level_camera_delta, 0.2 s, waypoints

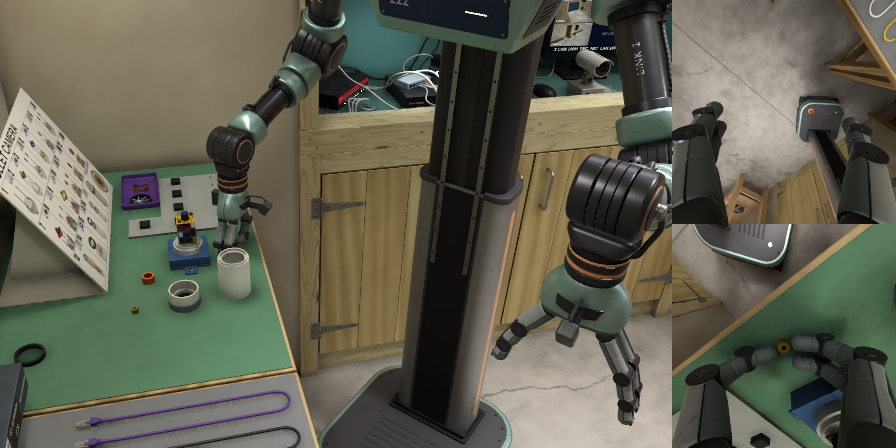R -189 787 1147, 0 100 -2, -31 -2 -95, 14, tips 0 -16 129, 12 15 130, -12 15 130. L 272 538 544, 0 100 0, -82 0 58, 126, tips 0 75 145, 12 -74 147, -12 -74 147. Base. Camera 1627, 1 53 85, 100 -3 0

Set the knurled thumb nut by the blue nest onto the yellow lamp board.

R500500500500500500492t500504500i500495500m500495500 L500500500500500500500 B500500500
